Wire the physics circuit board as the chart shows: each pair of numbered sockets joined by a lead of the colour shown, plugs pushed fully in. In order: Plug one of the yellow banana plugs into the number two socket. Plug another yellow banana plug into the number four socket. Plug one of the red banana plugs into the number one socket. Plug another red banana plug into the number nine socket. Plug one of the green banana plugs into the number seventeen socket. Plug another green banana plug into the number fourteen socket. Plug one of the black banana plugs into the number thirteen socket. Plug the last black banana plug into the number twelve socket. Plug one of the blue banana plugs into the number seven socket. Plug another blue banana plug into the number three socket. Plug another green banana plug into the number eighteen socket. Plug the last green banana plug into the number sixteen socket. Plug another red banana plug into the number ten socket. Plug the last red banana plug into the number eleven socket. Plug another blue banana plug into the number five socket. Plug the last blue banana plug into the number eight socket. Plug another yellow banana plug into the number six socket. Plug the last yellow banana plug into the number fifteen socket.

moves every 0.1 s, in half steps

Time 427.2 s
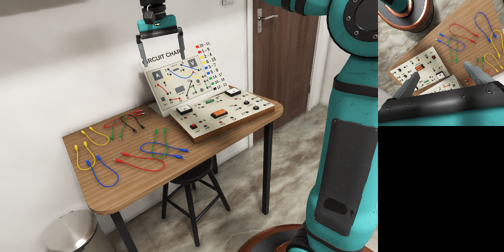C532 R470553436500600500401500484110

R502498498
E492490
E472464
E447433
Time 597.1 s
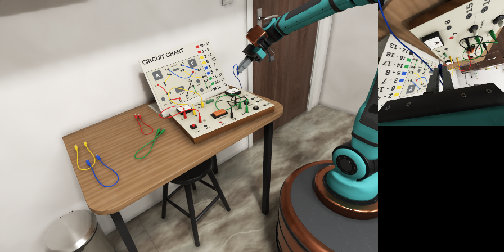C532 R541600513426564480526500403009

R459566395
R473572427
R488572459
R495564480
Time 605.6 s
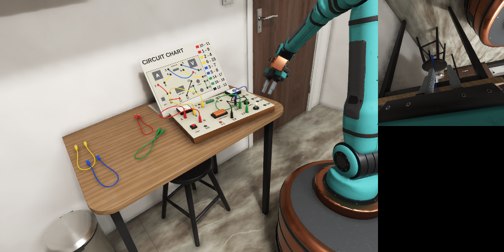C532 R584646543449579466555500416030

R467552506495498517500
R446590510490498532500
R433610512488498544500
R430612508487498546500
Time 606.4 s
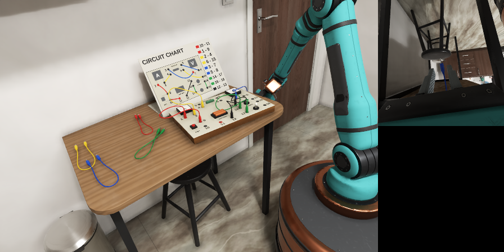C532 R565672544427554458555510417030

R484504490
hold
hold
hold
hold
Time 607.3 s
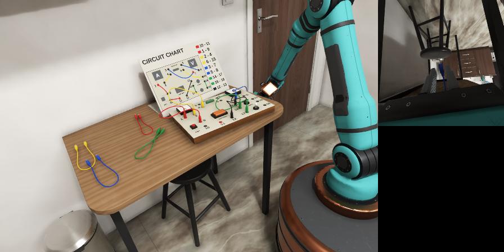C532 R559674540426553458555510417023

R477502482
hold
hold
R501498498500500500477
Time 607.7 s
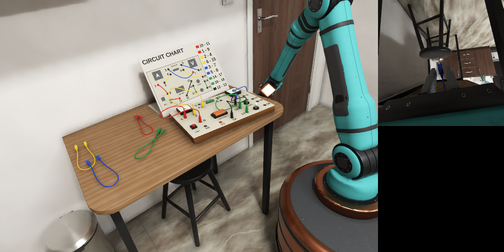C532 R557674538426553458555510417022

hold
hold
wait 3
R521484513
R540468526498502499500
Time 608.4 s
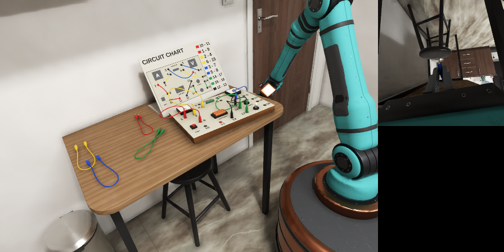C532 R557674538426553458555510417010

R552440534494506494500
R551416532487512483500
R541386524476520469500
R529362516467528458500
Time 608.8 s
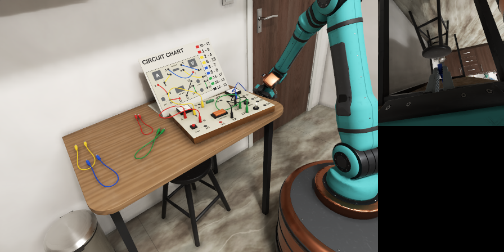C532 R565664543428555458552503414010

R518350510461534447500
R511350506456538441500
R508360503457544436500
R506370500460548436500
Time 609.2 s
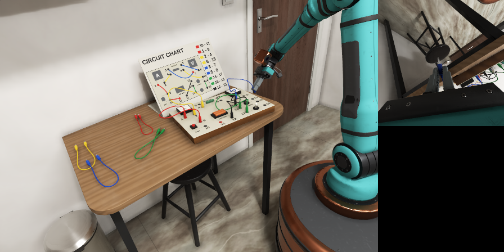C532 R568637545440568458525465410010

R504378500465552433500
R503386499468554435500
R499390497473558435500
R494396494477560436500
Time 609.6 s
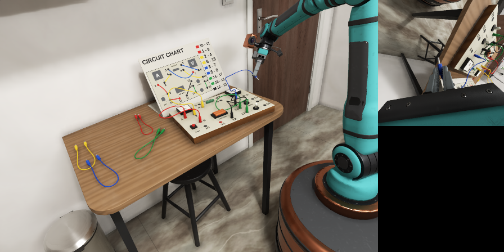C532 R569620546454579459486448416010

R486400488481562435500
R478406483485562435500
R466414475489564436500
R454424470494564436500
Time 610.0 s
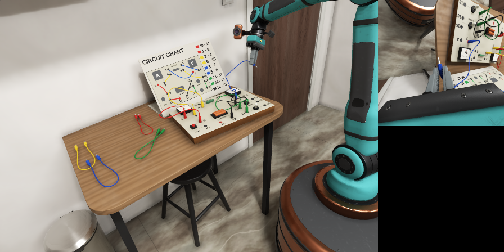C532 R565602543475589463434456439010

R441438463497564437500
R433450457500564436500
R426466454506564438500
R424476449510564439500
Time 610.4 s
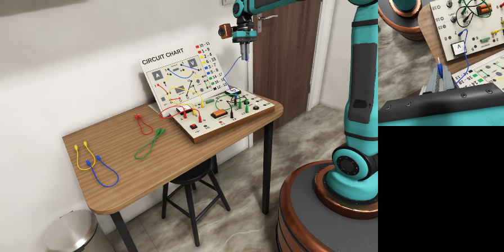C532 R556593538494594467408482466010

R422486450517564439500
R421492449521566441500
R421496449527564443500
R420496447533564446500
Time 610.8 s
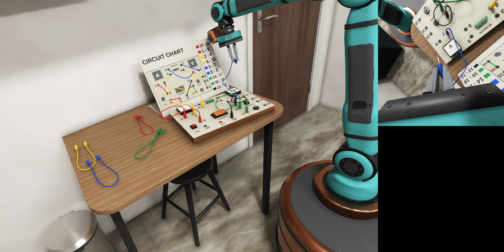C532 R541591529520595475403522508010

R420496446540564450500
R417496447546562452500
R415496445552560457500
R414498444557558461500
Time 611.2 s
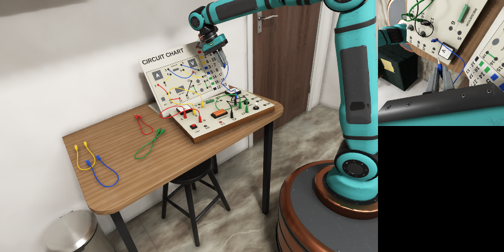C532 R527591520540591488423541549010

R409500440562558466500
R406504439566556471500
R397514437568552475500
R398526434569548478500
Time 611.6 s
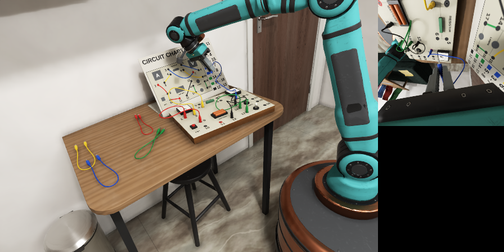C532 R511592510555583506451527583010

R409546442562540479500
R430566453553532480500
R457590469532522487500
R480604484
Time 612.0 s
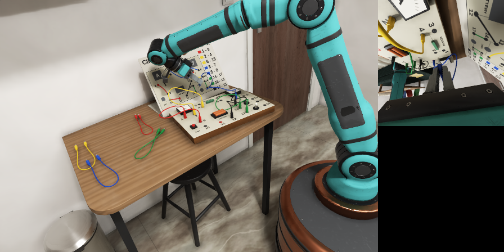C532 R497602502567572519471502596010

R494594494504504498500
R500576496
R500544496
R502520498
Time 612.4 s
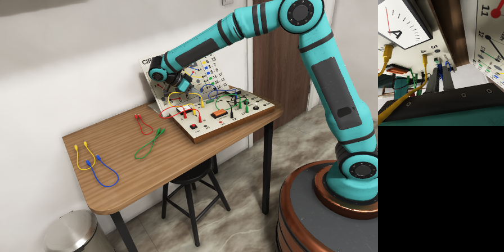C532 R496617501568571519473501596010

hold
hold
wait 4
R504496498
hold
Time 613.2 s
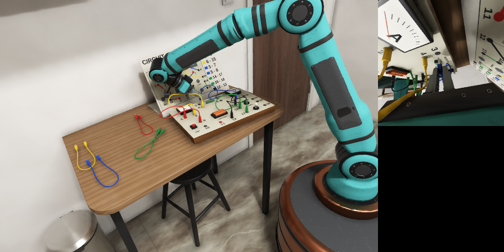C532 R496617501568571519473501596010

hold
hold
R500502500
R498508500
R498510500
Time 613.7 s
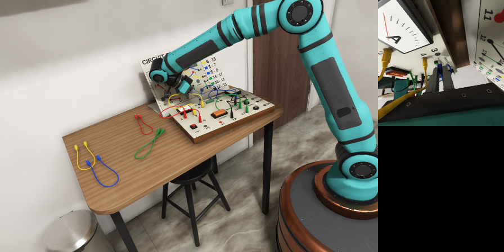C532 R496618501568571519473501596010

R498510498
R498510498502500500500
R498510496
hold
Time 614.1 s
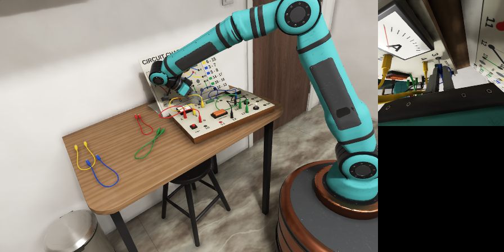C532 R495621501568571519473500596010

hold
hold
hold
hold
R496498498
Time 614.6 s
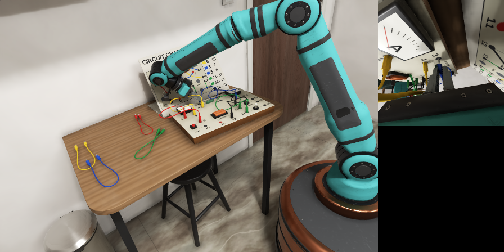C532 R495621501568571519473500596010

R492496496
R486498496
R482500493
R484506493498500506500
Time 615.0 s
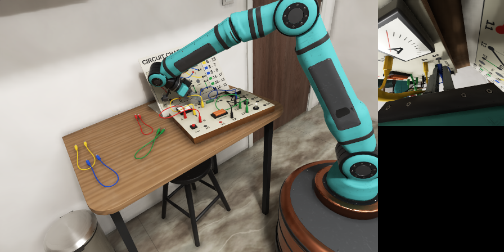C532 R494620501570569519473500596010

R490514496498500510500
R496522498
R498524498498500510500
R498516498498500504500
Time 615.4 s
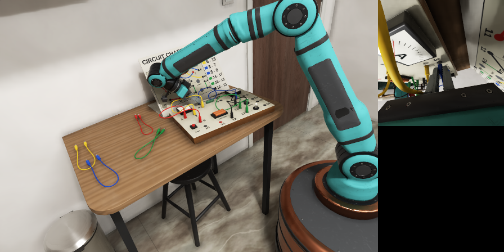C532 R493622500568571519473500596010

R498514498500500500500
R498506498
R498494498
R500492498500500502500
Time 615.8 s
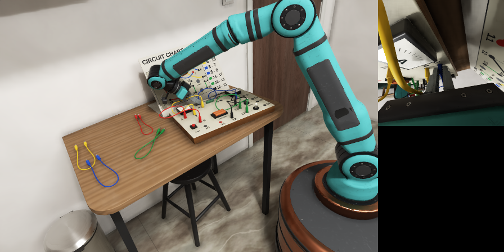C532 R493624500569570519473500596010

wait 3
R500496498
R500502498
hold
hold
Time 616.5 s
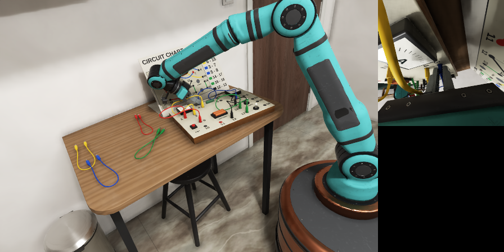C532 R493624500568570519473500596010

R500498498
R500494498498502502510
hold
hold
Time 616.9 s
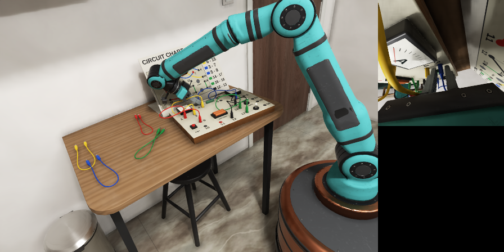C532 R493624500569570519473500596020

R502496498500500502500
R498492498
R484472494
R466444489
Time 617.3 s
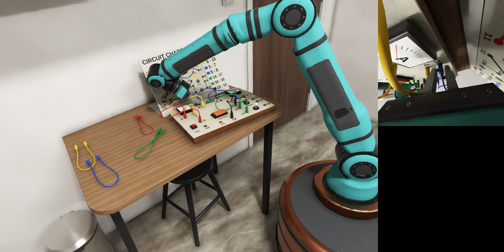C532 R492622500568571519474500596020

R448410483
R438382481500498502500
R440364483494486514500
R448356485487474528500
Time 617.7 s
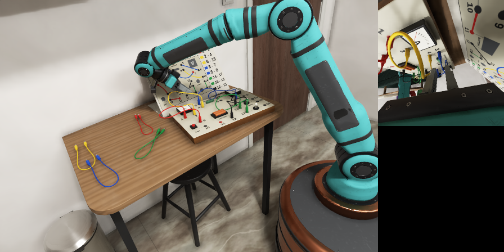C532 R482605497566572519472500596020

R460358487480460543500
R467366488477452551500
R475386492480456547500
R479408494486466535500
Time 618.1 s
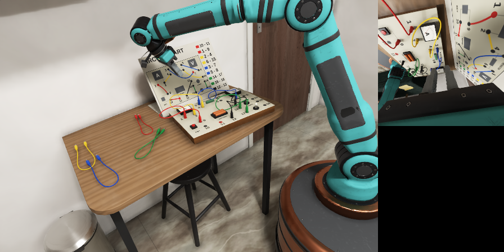C532 R476586496544587522452502588020

R486444496491480521500
hold
hold
hold
